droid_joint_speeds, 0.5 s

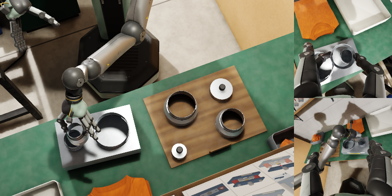R joints 88 72 -42 141 -68 4 -118, 482 -160 498, 66 57 -50, 44 -82 -36, 126, tips 0 -75 145, 23 74 147, 0 74 147, -23 74 147. L joints 49 -11 -28 73 -7 -88 121, 747 -57 245, 58 -7 -81, -12 -99 0, 54, tips 0 36 145, 23 -84 143, 0 -35 146, -23 -84 143. Torso joints 787. Base. Camera 1100 238 1642, -33 -2 -94, -3 100 -1

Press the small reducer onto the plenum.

[0.00, 0.00, 0.00, 0.00, 0.00, 0.00, 0.00, 0.00, 0.000, 0.000, 0.000, 0.000, 0.000, 0.000, 0.000, 0.000, 0.000, 0.000, 0.000, 0.000, 0.01, -0.05, -0.06, -0.20, -0.11, 0.20, 0.08, 0.69, 0.000, 0.000, 0.000, 0.000, 0.000, 0.000, 0.000, 0.000, 0.000, 0.000, 0.000, 0.000, 0.000, 0.000, 0.000, 0.000]
